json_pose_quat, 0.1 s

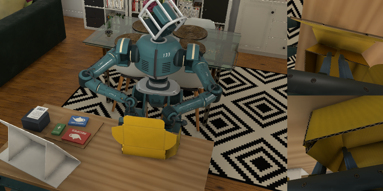R 522 -95 47, 56 1 -83, 1 100 1, 37. L 510 122 73, -14 -1 -99, 99 -2 -14, 19. Base. Camera 1765 191 1252, -81 -13 -58, -17 99 1
{"right": {"position": [0.522, -0.095, 0.047], "rotation": [0.292, 0.008, 0.956, 0.005], "gripper": 0.037}, "left": {"position": [0.510, 0.122, 0.073], "rotation": [0.045, -0.713, -0.698, 0.055], "gripper": 0.019}, "base": [0.000, 0.000, 0.000]}

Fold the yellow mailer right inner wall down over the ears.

{"right": {"position": [0.528, -0.101, 0.044], "rotation": [0.354, 0.009, 0.935, -0.005], "gripper": 0.024}, "left": {"position": [0.510, 0.122, 0.067], "rotation": [0.046, -0.713, -0.698, 0.055], "gripper": 0.020}}
